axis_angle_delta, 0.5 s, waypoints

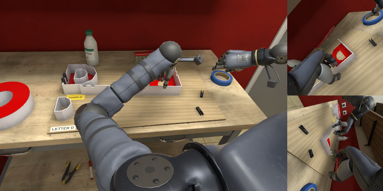R 517 -271 157, 65 -9 -76, 24 97 9, 30, tips 15 16 124, 15 78 125, 6 43 74, -10 40 66, -21 39 60. L 545 -23 111, 0 0 -100, -93 36 0, 28, tips 15 -25 125, 21 -68 125, 4 -69 125, -12 -69 122, -28 -71 109. Base. Camera -5 281 587, 69 -27 -67, -31 -95 6

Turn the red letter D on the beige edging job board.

right position: -8.5 3.3 0.5; rotation: 0.09 0.98 0.17 38.3; gripper: 3.0; thumb: 0.0 0.0 0.0; index: -0.1 0.0 0.0; middle: 0.0 0.0 0.0; little: 0.0 0.0 0.0
left position: 1.7 -6.4 -0.7; rotation: -0.02 -0.21 -0.98 2.8; gripper: 2.8; thumb: 0.0 0.0 0.0; index: 0.0 0.0 0.0; middle: 0.0 0.0 0.0; ring: 0.0 0.0 0.0; little: 0.0 0.0 0.0
